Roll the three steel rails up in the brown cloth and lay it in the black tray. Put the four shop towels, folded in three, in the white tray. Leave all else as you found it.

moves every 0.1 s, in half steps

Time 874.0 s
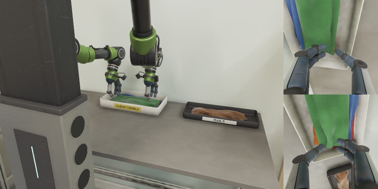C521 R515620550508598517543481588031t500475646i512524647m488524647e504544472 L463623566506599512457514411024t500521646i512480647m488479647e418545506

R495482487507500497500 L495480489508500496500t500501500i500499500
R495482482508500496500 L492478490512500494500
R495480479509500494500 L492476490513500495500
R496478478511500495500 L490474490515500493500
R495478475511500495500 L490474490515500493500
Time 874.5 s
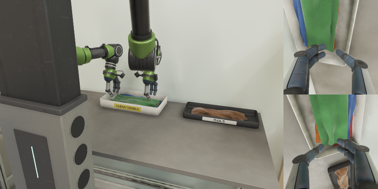C521 R514616547511597523542475587032t500475646i512524647m488524647e503547466 L462618565509598520458522412025t500522646i512479647m488479647e414547500

R497478476512500494500 L490474490515500493500
R497478476512500494500 L490474490515500493500
R498478474513500492500 L488474489515500493500
R497478473515500493500 L486472488516500491500t500501500i500499500m500499500
R498476472515500493500 L485472487516500491500
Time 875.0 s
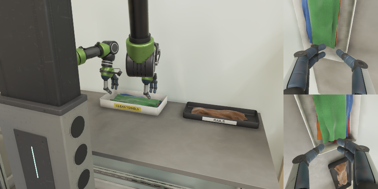C521 R514612543515594531541466585032t500475646i512524647m488524647e501550456 L460614563514595529459532415026t500522646i512479647m488479647e409550493

R498476472517500493500 L483472486517500493500i500499500m500499500
R501474471516500491500 L483472486517500493500m500499500
R501474471516500491500i500499500m500499500 L481472485518500491500t500501500i500499500m500499500
R502474470516500491500 L480472484518500491500
R502474470517500493500 L479470485518500491500m500499500
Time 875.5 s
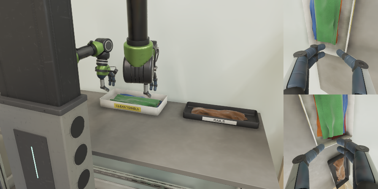C521 R514608538519590540539456581031t500475646i512523647m488523647e500552445 L457609561519590539461543419029t500523646i512478647m488478647e402552484

R503474468517500493500 L477470484517500493500
R502474470516500491500 L477470484516500491500
R502480477511500495500 L484478489512500494500
R500488486
hold
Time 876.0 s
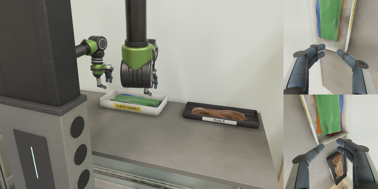C521 R515604533522585548537447577031t500475646i512523647m488523647e498552435 L453604559523585547463553423029t500524646i512478647m488477647e397552476

L498498499
hold
hold
R500494493501500498500t500499500i500502500m500502500 L495494497t500502500i500498500m500498500
R502488490504500498500t500497500i500504500m500504500 L492488494503498499500t500503500i500496500m500497500
